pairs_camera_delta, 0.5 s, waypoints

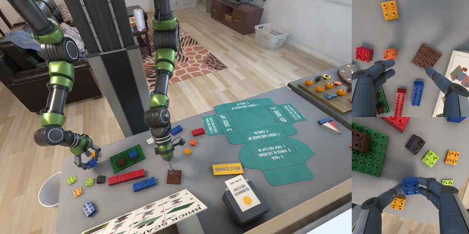R -397 211 786, 8 79 60, -63 51 -59, 26, tips 0 -21 144, 12 22 146, -12 22 146. L -34 202 737, 6 68 73, 32 68 -66, 63, tips 0 41 146, 12 -40 146, -12 -40 146. Base. Camera 735, -6 -68 -73

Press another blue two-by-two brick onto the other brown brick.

R: position x=+32 y=-7 z=-3 rotation rx=-25.7 ry=-30.9 rz=-33.1 grip=-15 thumb thumb_x=+0 thumb_y=+17 thumb_z=-6 index index_x=+0 index_y=-15 index_z=-5 middle middle_x=+0 middle_y=-15 middle_z=-5 | L: position x=+0 y=+0 z=+0 rotation rx=-0.1 ry=+0.1 rz=-0.1 grip=+1 thumb thumb_x=+0 thumb_y=+0 thumb_z=+0 index index_x=+0 index_y=+0 index_z=+0 middle middle_x=+0 middle_y=+0 middle_z=+0 | base forward=+0 left=+0 turn_left=+0.0
